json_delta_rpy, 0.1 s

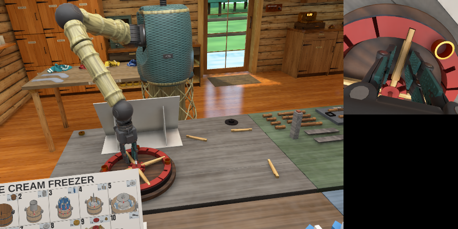R 758 -243 53, 1 1 -100, -40 92 0, 30. Base. Camera 1705 -115 696, -90 7 -43, 10 99 -5

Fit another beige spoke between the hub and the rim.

{"arm": {"position": {"x": 0.1, "y": -0.5, "z": 3.0}}}
